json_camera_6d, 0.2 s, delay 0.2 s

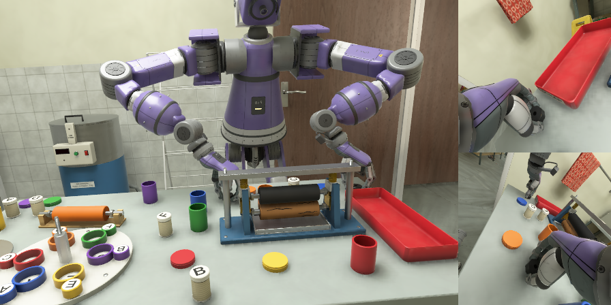R -5 128 906, 5 96 27, 93 6 -37, 27, tips 15 26 124, 24 67 125, 6 68 125, -10 43 56. L 383 103 921, 4 96 27, -93 -6 37, 27, tips 15 -26 124, 23 -68 125, 6 -67 125, -10 -43 56. Base. Camera 1190, -5 -96 -28
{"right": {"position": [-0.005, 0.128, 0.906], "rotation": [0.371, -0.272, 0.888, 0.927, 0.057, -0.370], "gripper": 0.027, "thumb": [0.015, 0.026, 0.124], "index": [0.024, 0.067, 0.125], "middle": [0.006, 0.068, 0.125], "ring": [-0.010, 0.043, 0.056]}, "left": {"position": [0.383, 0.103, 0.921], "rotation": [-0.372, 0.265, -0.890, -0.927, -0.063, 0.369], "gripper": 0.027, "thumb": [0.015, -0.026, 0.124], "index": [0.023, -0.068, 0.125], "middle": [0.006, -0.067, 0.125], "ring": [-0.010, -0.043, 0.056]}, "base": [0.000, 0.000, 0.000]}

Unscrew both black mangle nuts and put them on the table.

{"right": {"position": [-0.005, 0.128, 0.906], "rotation": [0.371, -0.272, 0.888, 0.927, 0.057, -0.370], "gripper": 0.036, "thumb": [0.015, 0.019, 0.124], "index": [0.024, 0.074, 0.125], "middle": [0.006, 0.075, 0.125], "ring": [-0.010, 0.042, 0.058]}, "left": {"position": [0.383, 0.103, 0.921], "rotation": [-0.372, 0.265, -0.889, -0.927, -0.063, 0.369], "gripper": 0.036, "thumb": [0.015, -0.020, 0.124], "index": [0.023, -0.075, 0.125], "middle": [0.006, -0.074, 0.125], "ring": [-0.010, -0.042, 0.058]}, "base": [0.000, 0.000, 0.000]}
